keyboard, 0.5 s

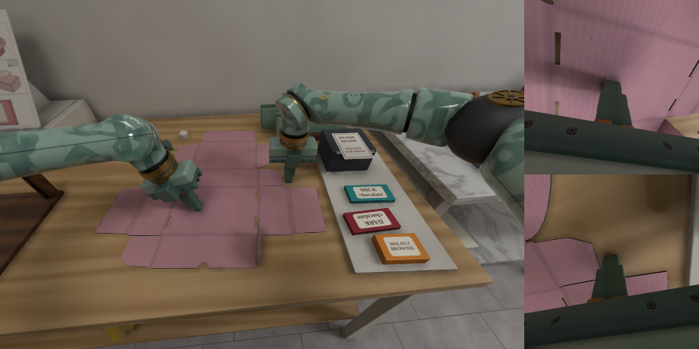R 71 407 410, 0 100 0, 100 0 0, 0. L -159 404 312, 34 94 2, 94 -34 0, 0. Base. Head -8 44. Camera 1219, 0 69 72, 100 1 0

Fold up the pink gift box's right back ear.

R> a9 r1 w1
